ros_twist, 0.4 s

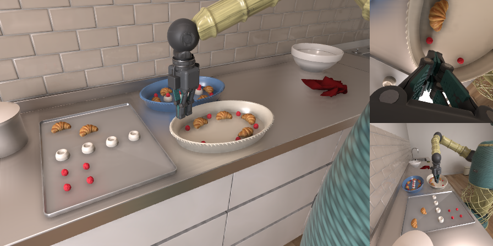R 655 -43 95, -1 -1 -100, -99 -12 1, 0. Base. Camera 107 366 475, 68 -51 -53, -60 -80 1

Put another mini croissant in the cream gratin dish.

twist: {linear: {x: 0.141, y: 0.191, z: -0.001}, angular: {x: -0.02, y: -0.01, z: -0.04}}
gripper: {position: 0.026}
cmd_vel: {linear: {x: 0.000, y: 0.000}, angular: {z: 0.000}}
